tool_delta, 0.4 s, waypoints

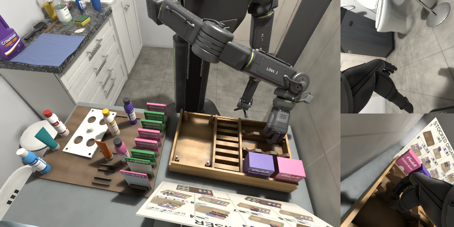R 339 592 359, -12 99 3, -25 0 -97, 18, tips 13 24 104, 20 55 105, 6 55 105, -8 34 51, -18 33 47. L 464 1037 874, -26 87 42, -88 -3 -47, 81, tips 13 10 103, 18 -89 104, 3 -90 105, -11 -90 102, -24 -88 86. Base. Camera 1428, -3 78 63, 100 4 0

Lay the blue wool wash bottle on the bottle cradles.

R475515438491516502508t500494500i500506500m500506500r500500503l500499503 L500500500500500500500t500500500 B500500500
